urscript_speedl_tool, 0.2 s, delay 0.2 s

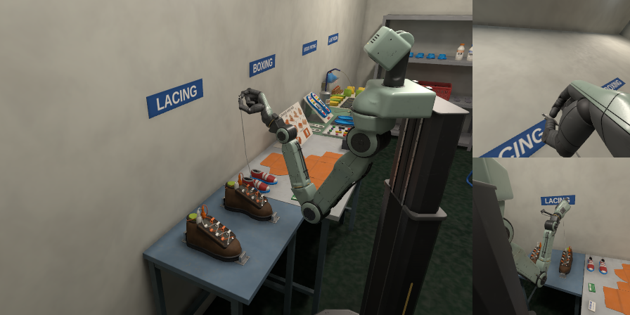R 4 391 1423, -98 -12 17, 21 -61 76, 0, tips 24 43 129, 25 67 130, 8 54 76, -13 52 67. Base. Camera 1002, -1 43 90, 100 1 0

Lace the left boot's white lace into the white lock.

speedl(in_tool([0.133, -0.196, -0.046, -0.03, 0.29, -0.36]), a=5)
rq_move(255)
set_thumb([0.000, 0.000, 0.000])
set_index([0.000, 0.000, 0.000])
set_middle([0.000, 0.000, 0.000])
set_ring([0.000, 0.000, 0.000])
set_base([0.000, 0.000, 0.00])
